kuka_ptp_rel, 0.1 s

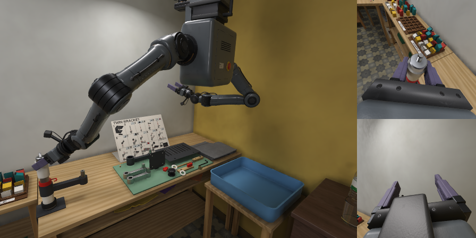R joints -44 20 -10 138 19 20 3, 376 -237 1286, 92 8 39, 6 -100 6, 94. L joints -7 66 -34 88 17 -36 -95, 473 613 989, 69 48 -54, 57 -82 1, 43. Torso joints 717. Base. Camera -407 881 1394, 53 -81 -26, -83 -55 2

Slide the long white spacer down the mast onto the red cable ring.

L: PTP_REL {A1 0.53, A2 -1.00, A3 -0.53, A4 -1.22, A5 0.45, A6 0.64, A7 -0.59}
L: GRIP(36.9)
